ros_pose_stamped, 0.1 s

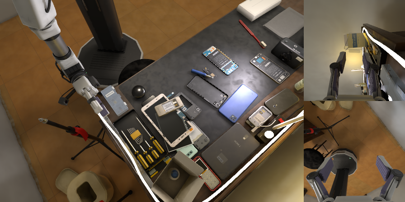R 680 -249 249, 0 0 -100, 0 -100 0, 96. L 649 298 90, 71 70 0, -9 10 -99, 41. Camera 814 520 618, -38 -10 -92, -14 99 -5
right_pose: {position: {x: 0.6795, y: -0.2489, z: 0.2487}, orientation: {x: 1.000, y: 0.000, z: -0.001, w: 0.000}}
right_gripper: {position: 0.0960}
left_pose: {position: {x: 0.6494, y: 0.2981, z: 0.0901}, orientation: {x: -0.632, y: 0.315, z: -0.227, w: 0.670}}
left_gripper: {position: 0.0406}

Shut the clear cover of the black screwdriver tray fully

right_pose: {position: {x: 0.6795, y: -0.2489, z: 0.2487}, orientation: {x: 1.000, y: 0.000, z: -0.001, w: 0.001}}
left_pose: {position: {x: 0.6535, y: 0.2982, z: 0.0895}, orientation: {x: -0.633, y: 0.317, z: -0.226, w: 0.670}}
